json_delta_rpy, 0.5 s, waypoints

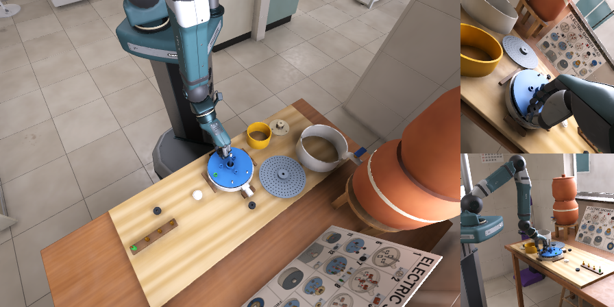R 330 299 72, 5 -4 -100, 63 78 0, 17, tips 14 29 124, 24 61 125, 7 61 125. Base. Camera 732 419 748, -51 -10 -86, -23 97 2

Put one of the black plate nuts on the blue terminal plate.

{"arm": {"position": {"x": 1.5, "y": -1.1, "z": -1.6}, "rotation": {"roll": 12.3, "pitch": 14.8, "yaw": -25.2}, "grip": 0.02, "thumb": {"thumb_x": 3.7, "thumb_y": 18.0, "thumb_z": -5.0}, "index": {"index_x": -1.2, "index_y": -6.4, "index_z": -1.9}, "middle": {"middle_x": -0.7, "middle_y": -7.6, "middle_z": -3.3}}}
